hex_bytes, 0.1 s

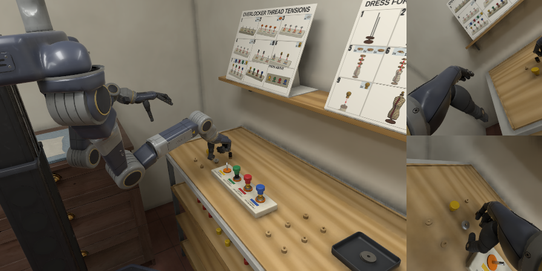R 14 540 984, -4 100 7, 65 -2 76, 22, tips 16 21 106, 16 73 108, 7 44 74, -10 40 66, -21 39 59. L -231 388 1188, 45 87 21, -78 50 -37, 96, tips 15 12 123, 21 -106 124, 4 -106 125, -13 -107 122, -28 -104 102. Base. Camera 589, -3 41 91, 100 8 0

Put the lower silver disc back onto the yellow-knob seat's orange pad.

83781882B7EF7FD820C56800800800800800800800800800800800800800800800800800800800800800000800800800800800800800800800800800800800800800800800800
